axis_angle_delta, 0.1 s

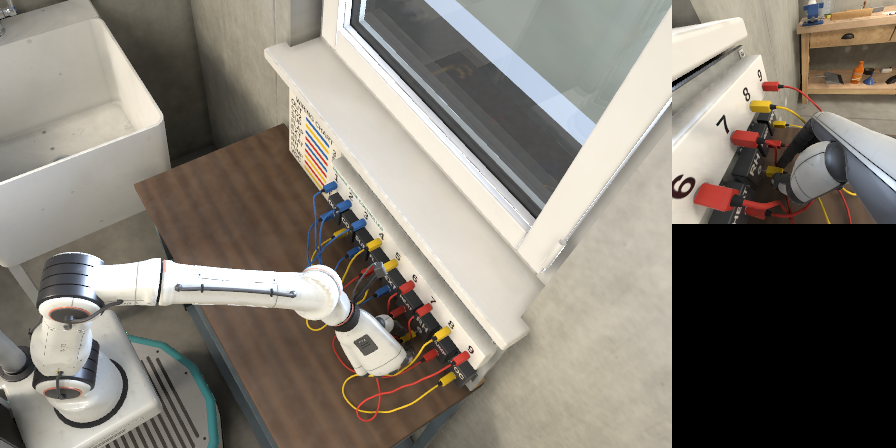R 684 -352 76, 63 10 -77, -10 -97 -21, 1, tips 22 50 177, 23 82 178, 9 64 89, -14 61 79, -31 59 72. Base. Camera 226 -631 1248, 35 43 -83, 83 -56 7

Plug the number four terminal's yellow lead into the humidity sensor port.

position: 0.4 0.0 -0.1; gripper: 0.0; thumb: 0.0 1.1 -0.3; index: 0.1 -1.0 -0.3; middle: 0.0 0.0 0.0; ring: -0.1 0.0 0.0; little: 0.1 0.0 0.0
base: 0.0 0.0 0.0
